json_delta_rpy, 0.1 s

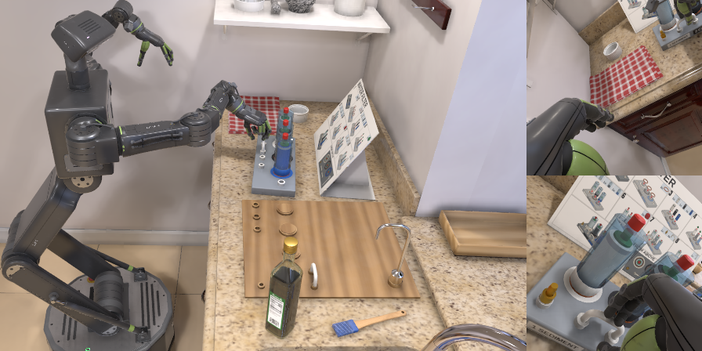R 608 84 84, 17 -4 -99, 93 -33 17, 26, tips 15 26 124, 24 68 125, 6 66 125, -10 40 66, -21 39 59. L 256 404 251, 1 -1 -100, -100 0 -1, 96, tips 15 12 123, 21 -106 124, 4 -106 125, -13 -107 122, -28 -104 102. Base. Camera 203 -1473 1022, 22 79 -57, 97 -22 7

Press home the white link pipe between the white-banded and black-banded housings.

{"right": {"position": {"x": 3.8, "y": 0.5, "z": 17.8}, "rotation": {"roll": 0.2, "pitch": -2.0, "yaw": -0.2}, "grip": 0.28}, "left": {"position": {"x": 0.3, "y": 0.1, "z": -0.1}}}
